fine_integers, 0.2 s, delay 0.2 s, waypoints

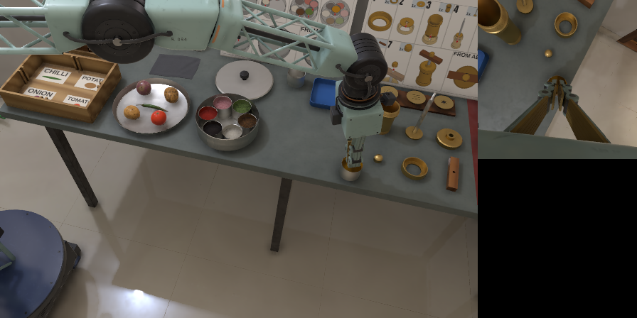R 1142 360 69, 17 5 -98, 31 -95 0, 4. Base. Camera 997 -366 955, -14 59 -80, 97 24 1
114195,36018,6862,-30672,-4872,-2745,431,0,0,0

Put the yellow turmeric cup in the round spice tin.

114245,36048,5739,-30656,-4871,-2851,3326,-8,-8,-4
